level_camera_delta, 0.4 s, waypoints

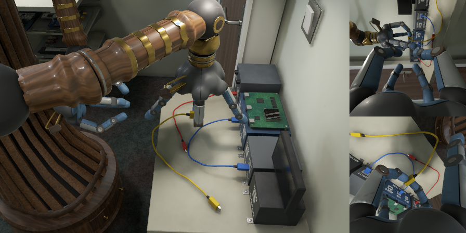R 62 566 584, 0 100 -1, 5 1 100, 5, tips 0 -12 162, 130 0 170, 2 13 162, -123 0 175. L -141 537 611, 100 3 -5, -6 71 -71, 48, tips 0 34 178, 33 0 179, 0 -34 179, -33 0 179. Camera 679, 0 69 72, 100 0 0

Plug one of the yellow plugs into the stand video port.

R500510516501500500495t500511491i501500500m497482485r494500496 L532498498500500501499t500500500i500500500m500500500r500500500
